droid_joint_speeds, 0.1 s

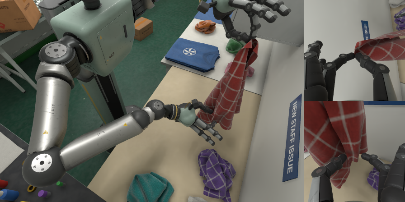R joints 77 57 -98 126 2 -40 172, 615 -75 1019, 82 49 -31, 51 -86 1, 33, tips 0 -27 144, 23 99 133, 0 24 145, -23 100 132. L joints 124 34 -81 109 -65 -14 141, 614 -6 1338, 78 -45 -43, -37 22 -90, 0, tips 0 11 144, 23 -77 145, 0 -6 144, -23 -77 145. Torso joints 706. Base. Camera 590 -463 1592, -32 49 -81, 87 49 -4

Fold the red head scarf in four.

[0.00, -0.01, 0.00, 0.00, 0.00, -0.01, 0.00, 0.73, 0.000, 0.000, 0.000, 0.000, 0.000, 0.000, 0.000, 0.000, 0.000, 0.000, 0.000, 0.000, 0.00, 0.00, 0.00, 0.00, 0.00, 0.00, 0.00, 1.00, 0.000, 0.000, 0.000, 0.000, 0.000, 0.000, 0.000, 0.000, 0.000, 0.000, 0.000, 0.000, 0.000, 0.000, 0.000, 0.00]
